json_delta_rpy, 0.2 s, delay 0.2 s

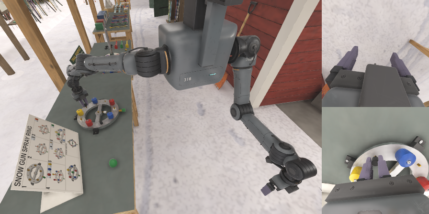R -355 -697 65, -1 0 -100, -54 84 0, 19. L 542 206 48, 0 0 -100, 0 -100 0, 94. Base. Camera 641 -354 832, -70 19 -69, 28 96 -3

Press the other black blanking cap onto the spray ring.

{"right": {"position": {"x": 0.0, "y": -0.5, "z": -4.4}, "grip": 0.00}}
